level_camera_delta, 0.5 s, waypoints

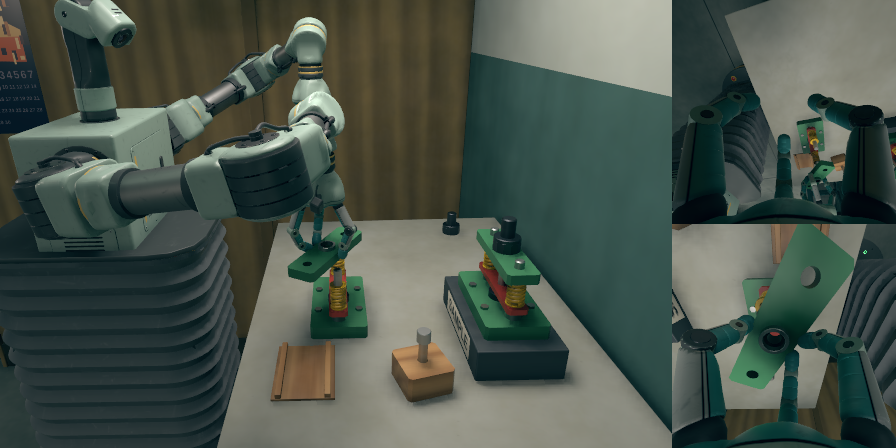R -37 391 838, 0 100 0, -86 0 51, 44, tips 0 -44 147, 14 19 142, -12 19 142. L -63 274 1225, 0 100 0, 96 0 29, 62, tips 0 39 146, 34 -19 146, -34 -20 147. Base. Camera 563, -1 38 92, 100 3 0

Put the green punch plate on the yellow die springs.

R512497539500453499485t500538486i495477493m506475491 L500500500500500500501t500501500i500500501m500500500 B500500500
